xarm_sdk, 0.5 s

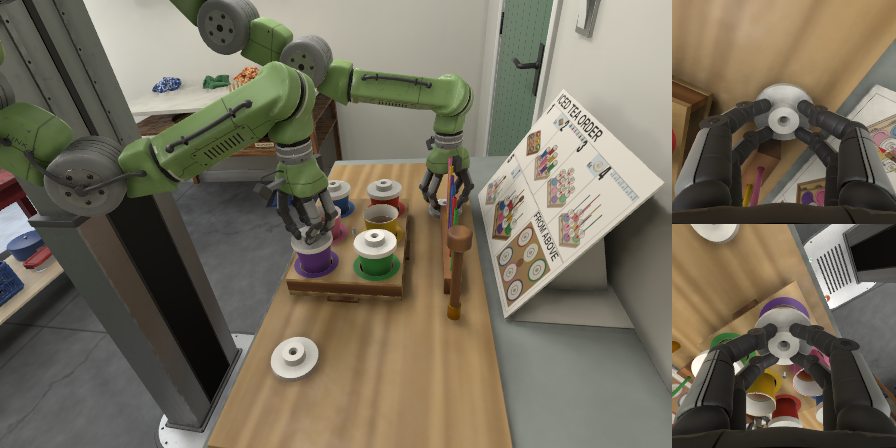R 370 -58 134, 0 -1 -100, -87 50 0, 12, tips 18 -14 146, 18 14 145, -18 14 146, -18 -14 145. L 628 208 37, 0 0 -100, 90 44 0, 28, tips 18 22 146, 18 -22 146, -18 -21 146, -18 21 146. Base. Camera 579 -597 524, -23 80 -55, 97 20 -12
right.set_servo_cartesian([369.7, -58.1, 134.4, -179.9, -0.3, -119.8])
right.set_gripper_position(83)
right.move_thumb(18.5, -14.3, 146.0)
right.move_index(18.4, 13.9, 145.2)
right.move_middle(-18.4, 14.0, 145.6)
right.move_ring(-18.4, -13.9, 144.9)
left.set_servo_cartesian([627.6, 207.8, 36.5, 179.9, -0.1, 116.2])
left.set_gripper_position(189)
left.move_thumb(18.1, 21.9, 145.9)
left.move_index(18.4, -22.1, 145.7)
left.move_middle(-18.4, -20.6, 146.0)
left.move_ring(-18.4, 21.4, 145.9)
base.move(0.0, 0.0, 0.0)

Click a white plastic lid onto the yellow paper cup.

right.set_servo_cartesian([369.1, -58.9, 117.4, -179.9, -0.2, -119.7])
right.set_gripper_position(0)
right.move_thumb(17.8, -10.5, 144.8)
right.move_index(19.4, 8.4, 143.2)
right.move_middle(-17.4, 8.8, 144.1)
right.move_ring(-17.4, -7.4, 142.4)
left.set_servo_cartesian([627.2, 207.5, 36.3, 179.9, -0.1, 116.2])
left.set_gripper_position(214)
left.move_thumb(18.1, 23.6, 147.0)
left.move_index(18.4, -24.1, 146.8)
left.move_middle(-18.4, -24.0, 146.8)
left.move_ring(-18.4, 23.5, 147.0)
